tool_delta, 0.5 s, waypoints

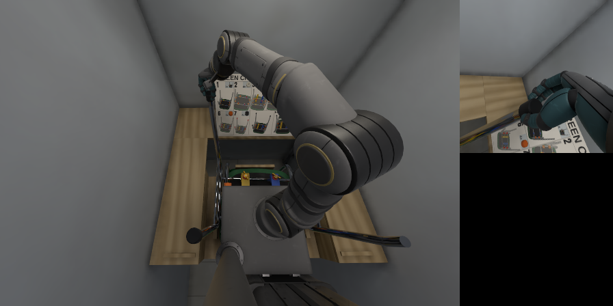R -75 387 440, -3 100 -4, -65 1 76, 25, tips 12 20 105, 20 56 105, 5 58 106. Base. Head 0 62. Camera 834, 0 88 47, 100 0 0

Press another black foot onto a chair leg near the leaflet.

R500500500500500500509t500497500i500506500m500504500 B501500500 E499500
